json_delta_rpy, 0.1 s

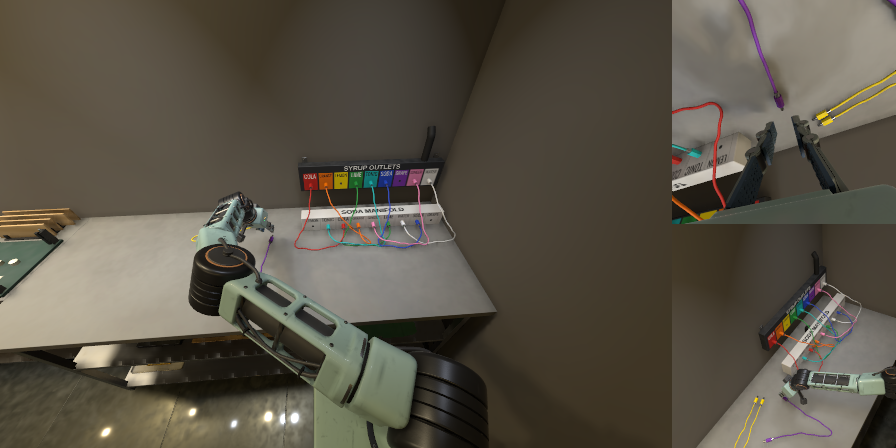R 686 376 89, 50 -8 -86, 15 99 0, 29. Base. Head -4 44. Camera 2 130 756, 72 -5 -69, -7 -100 0

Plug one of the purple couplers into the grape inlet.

{}
